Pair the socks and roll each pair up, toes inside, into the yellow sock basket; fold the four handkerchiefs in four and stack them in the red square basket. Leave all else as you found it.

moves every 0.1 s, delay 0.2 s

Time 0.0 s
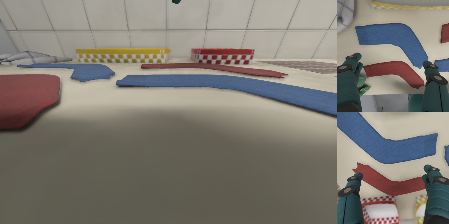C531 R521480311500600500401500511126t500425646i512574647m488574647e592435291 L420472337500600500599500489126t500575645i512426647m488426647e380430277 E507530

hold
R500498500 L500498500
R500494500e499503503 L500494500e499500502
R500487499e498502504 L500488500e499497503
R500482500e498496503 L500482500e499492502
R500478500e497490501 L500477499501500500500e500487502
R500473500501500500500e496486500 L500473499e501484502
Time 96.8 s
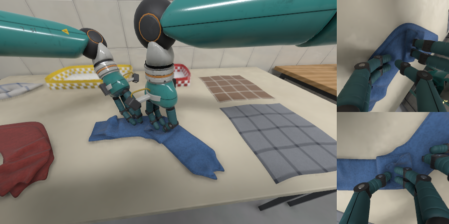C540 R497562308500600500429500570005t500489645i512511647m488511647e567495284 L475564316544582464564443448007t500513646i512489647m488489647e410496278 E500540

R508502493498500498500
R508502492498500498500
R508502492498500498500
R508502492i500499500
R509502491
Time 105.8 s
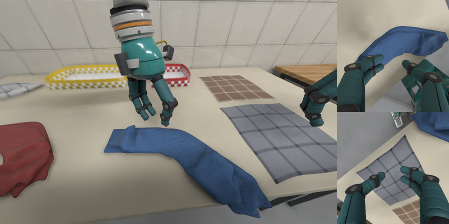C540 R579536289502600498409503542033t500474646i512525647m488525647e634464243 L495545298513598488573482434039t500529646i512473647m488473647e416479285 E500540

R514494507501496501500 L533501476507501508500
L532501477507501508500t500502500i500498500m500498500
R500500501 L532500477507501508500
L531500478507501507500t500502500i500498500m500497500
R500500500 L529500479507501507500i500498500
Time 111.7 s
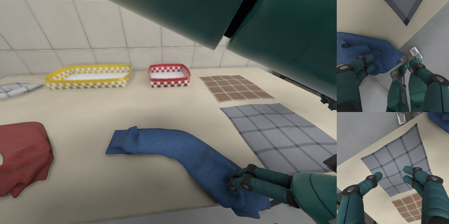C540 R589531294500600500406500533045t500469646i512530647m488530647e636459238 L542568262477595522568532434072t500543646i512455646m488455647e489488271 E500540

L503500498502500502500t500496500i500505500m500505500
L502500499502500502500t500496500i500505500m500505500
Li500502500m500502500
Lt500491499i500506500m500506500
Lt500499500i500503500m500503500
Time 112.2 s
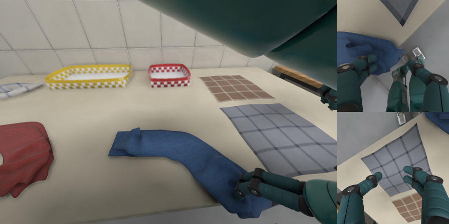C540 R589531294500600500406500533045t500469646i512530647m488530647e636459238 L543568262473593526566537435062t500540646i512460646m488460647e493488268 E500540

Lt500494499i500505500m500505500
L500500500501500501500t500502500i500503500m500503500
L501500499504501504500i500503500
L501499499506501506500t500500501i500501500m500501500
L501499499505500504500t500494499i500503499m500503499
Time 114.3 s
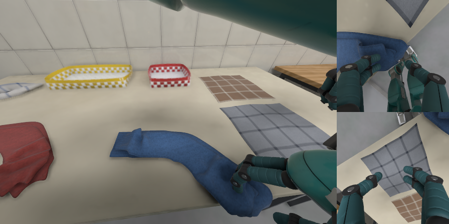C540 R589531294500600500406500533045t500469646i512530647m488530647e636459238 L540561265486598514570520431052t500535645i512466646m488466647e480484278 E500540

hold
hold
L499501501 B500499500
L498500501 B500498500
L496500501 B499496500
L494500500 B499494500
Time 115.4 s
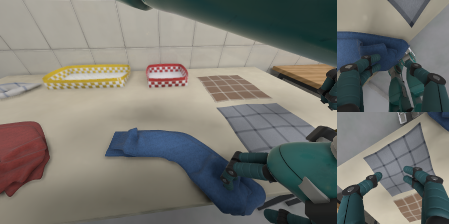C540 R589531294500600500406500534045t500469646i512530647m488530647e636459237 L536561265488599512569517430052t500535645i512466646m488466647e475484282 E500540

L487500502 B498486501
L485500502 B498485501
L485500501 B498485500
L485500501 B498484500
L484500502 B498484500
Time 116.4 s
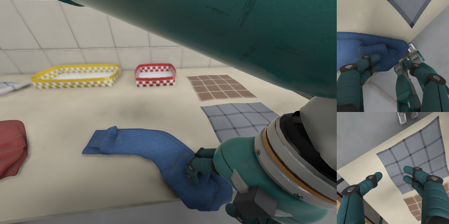C540 R588529292500600500406500534045t500469646i512530647m488530647e635457235 L519559265488599512570517430052t500535645i512466646m488466647e460481284 E500540

L486500502 B498485501
L487500502 B498486501
L488500501 B499488500
L489500501 B499490500
L490500502 B499491500
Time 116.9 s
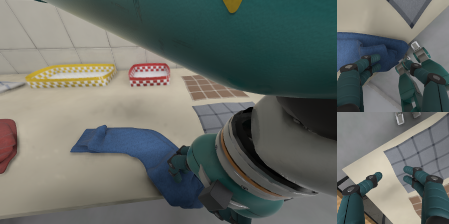C540 R588529294500600500405500532045t500469646i512530647m488530647e635457237 L512559267488599512570517431052t500535645i512466646m488466647e453480286 E500540

L492500501 B499492500
L494500500 B499493500
L496500501 B499495500
L497500501 B500497500
L498500500
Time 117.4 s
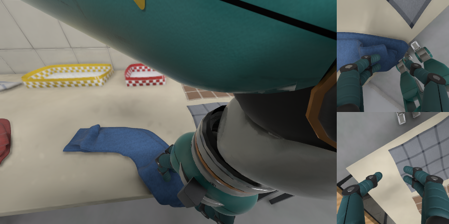C540 R589532295500600500406500533045t500468646i512530647m488530647e636460238 L508561269488598512570517431052t500535645i512466646m488466647e450481289 E500540

hold
hold
hold
L501501499t500502500i500498500m500498500
L501503499499500499500t500503500i500497500m500497500
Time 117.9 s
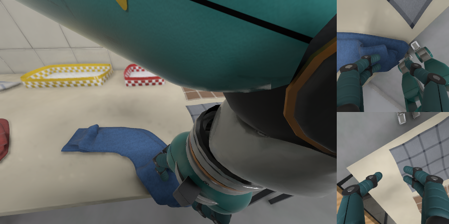C540 R589532295500600500406500533045t500468646i512530647m488530647e636460238 L507561269488599512570517431052t500535645i512466646m488466647e448481289 E500540

L502505499
L502505499499500499500t500503500i500497500m500497500
L502505498499500499500
L502505498498500499500t500503500i500497500m500497500
L502505498i500498500
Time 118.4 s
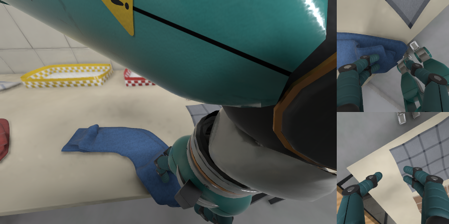C540 R589532295500600500406500533045t500468646i512530647m488530647e636460238 L508563269489599511570516430058t500538645i512463646m488463647e448483289 E500540

L502504499499500499500
hold
hold
hold
hold
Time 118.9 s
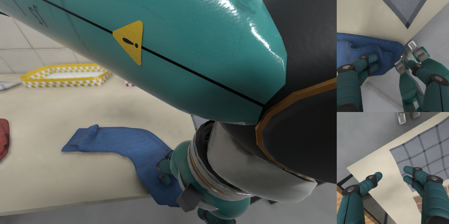C540 R589532295500600500406500533045t500468646i512530647m488530647e636460238 L508565268491599509570513430063t500540645i512461646m488461647e448484288 E500540

L500501500
hold
L500502499
hold
L500502500
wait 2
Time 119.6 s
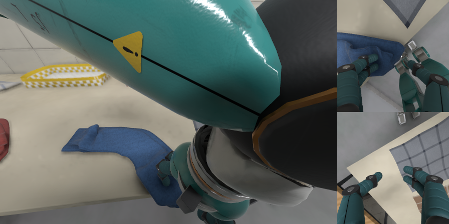C540 R589532295500600500406500533045t500469646i512530647m488530647e636460238 L508566268490599509570513430063t500540645i512461646m488461647e448485288 E500540

L500501500
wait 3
L500501501499501499500
L500501501499501498500t500502500i500498501m500498500
L498501502
L497502503t500503500i500497501m500497500
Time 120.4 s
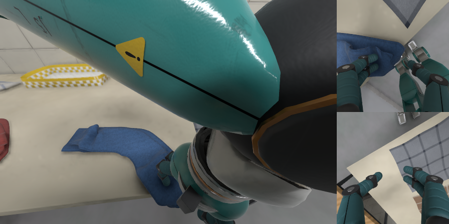C540 R589532295500600500406500533045t500468646i512530647m488530647e636460238 L508566268491599509570513430063t500540645i512460646m488460646e448485288 E500540

L497502503500500500500t500503500i500496500m500495500
L496502503i500496500
L496501504t500504500i500493500m500493501
L496501504500500500500t500502500
L496501504t500505500i500492500m500493500
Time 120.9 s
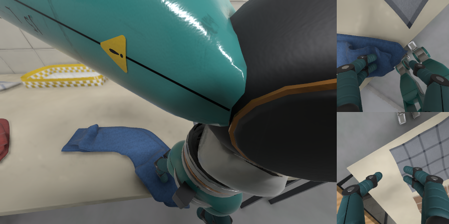C540 R589532295500600500406500533045t500468646i512530647m488530647e636460238 L507566269492599509570512430070t500544645i512457647m488457646e446485288 E500540

L496502504500500501500i500494500m500495500
L497501504t500505500i500493499m500493499
L497501503t500504500i500494500
L497501503t500504500i500493499m500494499
L497501503501500500500t500503500i500495500
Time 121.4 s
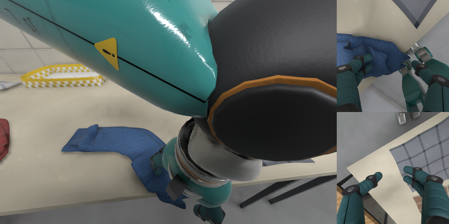C540 R589532295500600500406500533045t500468646i512530647m488530647e636460238 L506566271490599509570514430084t500549645i512448647m488448647e445484288 E500540

L497501503t500504500i500495500m500495500
L497501503i500497500m500499501
L498501502i500499500m500502501
L499500501i500501500m500504501
Li500502500m500504500
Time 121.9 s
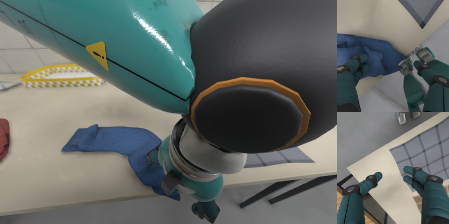C540 R589532295500600500406500533045t500468646i512530647m488530647e636460238 L504567272490599510570514430097t500555646i512441646m488441646e443484289 E500540

Li500503500m500504500
Li500503500
Li500503500
Li500503500m500502500
L500502500501499502500
L499503501503499503500i500503501
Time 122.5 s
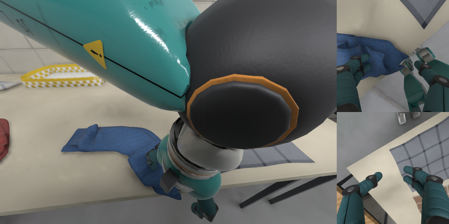C540 R589532295500600500406500533045t500468646i512530647m488530647e636460238 L504567273490599510570514430094t500556646i512444646m488445646e443484289 E500540

L499503501503500504500
L499502501503500504500t500498500i500503501m500503501
L499501501503499503500i500503500m500503500
L498501502t500499500i500501500m500502500
L498501502501500501500t500498500i500501500m500502500
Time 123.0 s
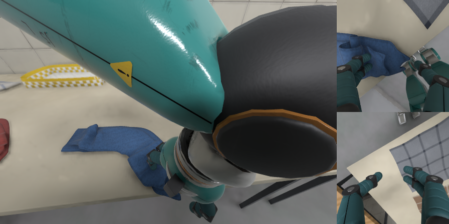C540 R589532295500600500406500533045t500468646i512530647m488530647e636460238 L503568273484598515569522431091t500555646i512447647m488448647e447484288 E500540

L498500502t500490500i500507500m500507500
L498500502501500501500t500496500i500504500m500503500
L498500502t500498500m500503500
L500501501501500501500t500493500i500507500m500508500
L501501499t500498500i500504500m500503500
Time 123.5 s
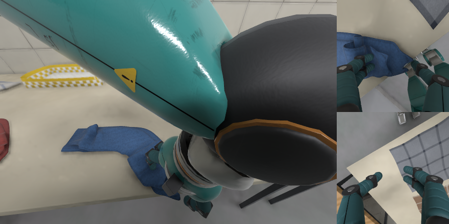C540 R589532295500600500406500533045t500468646i512530647m488530647e636460238 L502568274482597517569525432079t500548646i512452647m488453647e448483288 E500540

L502500498501500501500t500498500
L502500498501500501500t500499500i500503500m500504500
L501501498501500501500t500492500i500509500m500509500
L501501498501500501500t500497500i500505500m500504500
L502500498501500501500t500497500m500503500
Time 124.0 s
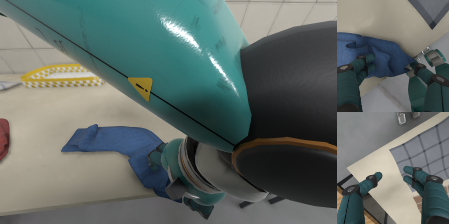C540 R589532295500600500406500533045t500468646i512530647m488530647e636460238 L503568274480596519569528433072t500545646i512456647m488457646e450483288 E500540

L502501498501500501500t500493499i500507499m500507499
L502501498502500502500t500499500i500501500m500501500
L502501498t500493499i500506500m500506500
L502501498501500501500t500500501i500502500m500501500
L501500499501500501500t500500501i500503500m500502500
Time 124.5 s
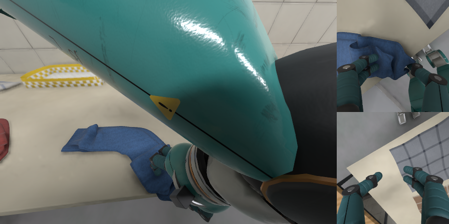C540 R589532295500600500406500533045t500469646i512530647m488530647e636460238 L504568273477595522568532433059t500538645i512461646m488462646e454484288 E500540

L501500499t500502500
hold
hold
L501499499m500501501
L501498499500501500500t500501500i500500501m500500501
L501497499
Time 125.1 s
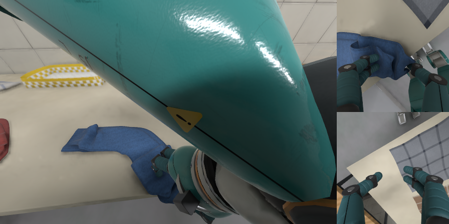C540 R589532295500600500406500533045t500469646i512530647m488530647e636460238 L504568272476594523567533434058t500538645i512463646m488463646e455484287 E500540

L501496499t500499500i500501500m500501500
L501497499499500499500t500495500i500504499m500504499
L501498500498500498500t500497500
L501498500497500497500t500496499i500504499m500504499
L501497500496500496500t500490498i500508499m500508499
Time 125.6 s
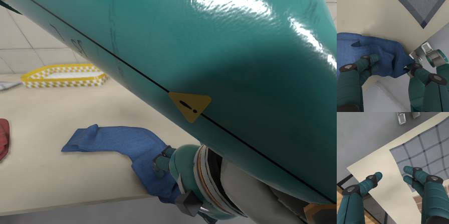C540 R589532295500600500406500533045t500468646i512530647m488530647e636460238 L505566272477595522567532433054t500536645i512465646m488465647e456483287 E500540

L501497500496500496500t500499500i500501500m500501500
L501498499496500496500t500494500i500505500m500505500
L501498500497500497500t500499501i500502501m500502501
L501498500497500498500t500495500i500504500m500504500
Lt500487497i500510498m500510498
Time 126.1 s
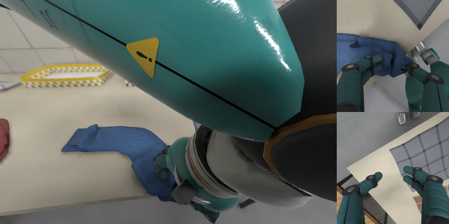C540 R589532295500600500406500533045t500469646i512530647m488530647e636460238 L505565271484597516569523431042t500529645i512471646m488471646e451483288 E500540

L500500500500500499500t500497500i500502500m500503500
Lt500503501i500498501m500498501
hold
hold
Li500499500m500499500
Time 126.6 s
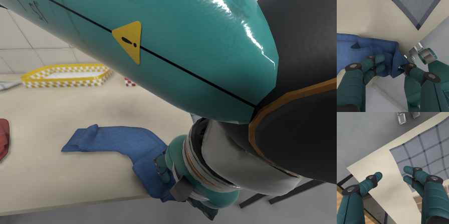C540 R589532295500600500406500533045t500468646i512530647m488530647e636460238 L506565271486598515569520431034t500525645i512475646m488475646e449483288 E500540

hold
L500500500499500500500i500501500m500501500
L499501501498500498500t500495499i500504499m500505499
L498502501496500496500t500496500i500504500m500505500
L498502501495500495500t500495499i500504499m500504499
L498502502496500496500t500490497i500508498m500508498
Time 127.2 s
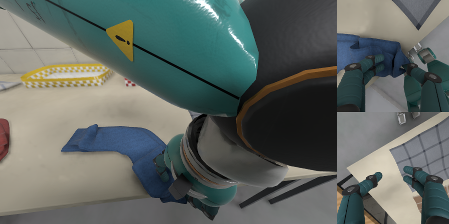C540 R589532295500600500406500533045t500468646i512530647m488530647e636460238 L505565271488598513570518430034t500526645i512475646m488475646e448483289 E500540

L498502501499500499500t500500501i500501500m500501500
L499501500501500501500t500495499i500504499m500505499
L500501500502500502500t500500502i500501501m500501501
L499501501502500503500t500497501i500502501m500503501
L499500501502500503500t500498501i500502501
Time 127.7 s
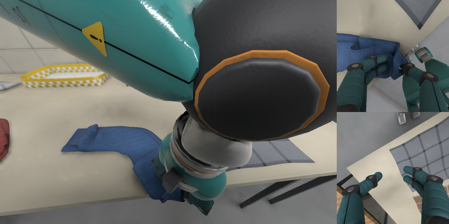C540 R589532295500600500406500533045t500468646i512530647m488530647e636460238 L505565272491599510570513430022t500519644i512480645m488481645e443483289 E500540

L499501501503499503500t500496501i500503501m500503501
L499501500503500502500i500503501m500504500
L498501501503500502500t500500499i500504500m500505500
L498502502502500503500t500500499i500505500m500505500
L498502502502500503500t500494498i500502499m500502499
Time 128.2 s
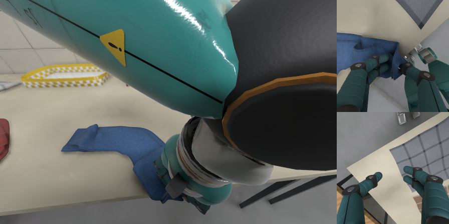C540 R589532295500600500406500533045t500468646i512530647m488530647e636460238 L504565272486598514569519430017t500517646i512483647m488485647e447483289 E500540

L498502502503500503500t500485495i500507497m500506497
L497502502503499503500t500477491i500512494m500512494
Lt500474488i500514494m500514494
Lt500481491i500507497m500507497
Lt500479490i500506498m500506498
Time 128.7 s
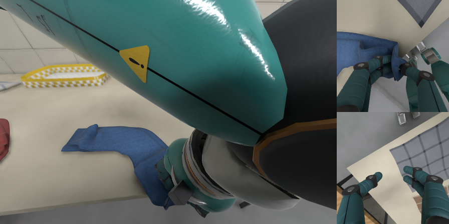C539 R589532295500600500406500533045t500468646i512530647m488530647e635460239 L504566271482597517568524431003t500514645i512493643m488494643e450483289 E500540

Lt500478489i500506498m500506498
hold
Lm500507497
Lt500477489i500506497
hold
hold
hold
Lt500477488i500507497
Lm500507497
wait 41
Lt500481492i500503499m500504499
Lt500478489i500506497m500506497
Lt500477488i500507497m500507496
Lt500476488m500508496
hold
hold
hold
hold
hold
L498500506
L499499503501499500500
L500498501i500508496
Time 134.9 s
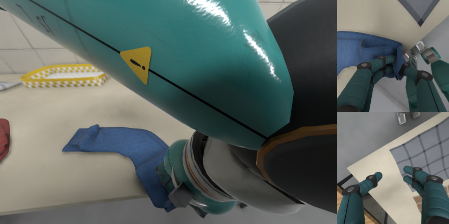C539 R589532295500600500406500533045t500468646i512530647m488530647e636460239 L504565271483597516568524431000t500512645i512497643m488498643e450483289 E500540

L501497500500500499500m500509496
L501493501497500496500t500477488
L500490502492500492500i500509496
L499490502490500490500t500484492i500506498m500506498
L498491503490500490500t500490496i500501500m500502500
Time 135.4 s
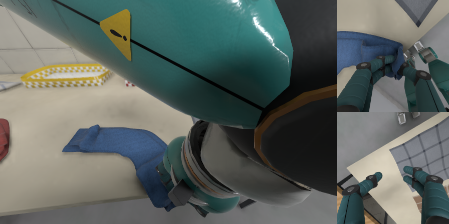C540 R589532295500600500406500533045t500468646i512530647m488530647e636460238 L505563270487598513569519431000t500509645i512496643m488496643e449482289 E500540

L498493504490500490500
L496494505489500489500
L495495506489500489500
L494496507489500489500
L494497507489500489500i500504499
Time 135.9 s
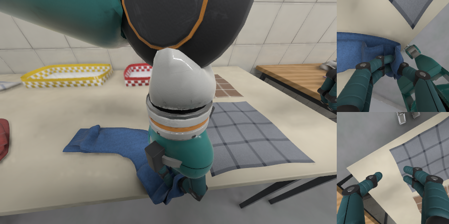C540 R589532295500600500406500533045t500468646i512530647m488530647e636460238 L504559272506600494570492429000t500508645i512494644m488494645e432482288 E500540

L494498507489500489500
L494498507489500489500
L494499507489500490500
L494502508491500492500
L494503508493500493500
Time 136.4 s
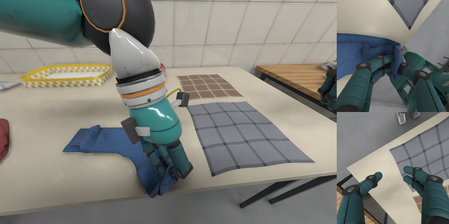C540 R589532295500600500406500533045t500468646i512530647m488530647e636460238 L501558275525593474566464434000t500508645i512494644m488494645e416485284 E500540

L494505507494500494500
L494506507495499494500
L494506506495499494500
L494506507494500494500
L493506507494500494500
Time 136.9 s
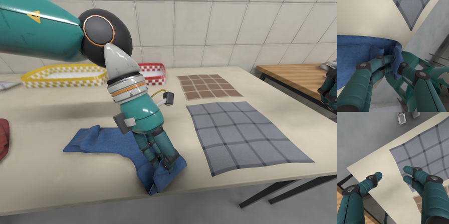C540 R589532295500600500406500533045t500468646i512530647m488530647e636460238 L498560279537586464561448440000t500508645i512494644m488494645e409491280 E500540

L494506506495500495500
L496504504497500497500
hold
hold
hold
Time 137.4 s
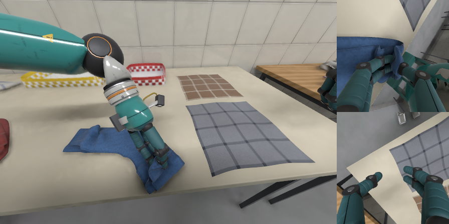C540 R589532295500600500406500533045t500468646i512530647m488530647e636460238 L495563281544579457556439444000t500508645i512494644m488494645e406496276 E500540

L499500501504500504500
L498501502509500509500
L497501503511500511500
L497501503511500511500
L498501502511500511500
